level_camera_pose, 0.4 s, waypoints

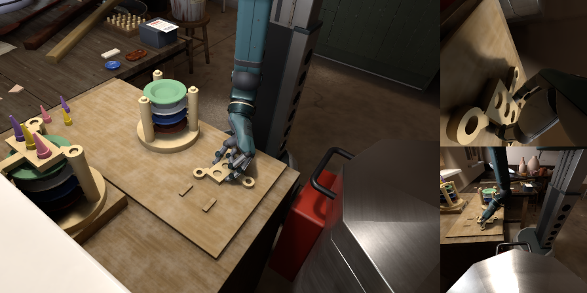R 37 547 482, -56 77 -31, 48 0 -87, 29, tips 15 16 124, 15 75 125, 7 44 63. Camera 1294, 4 70 72, 100 -5 0
R509637370444577469548500413029t500500500i500500500m500500500

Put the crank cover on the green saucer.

R510637373459590486531500405014t501513498i501487498
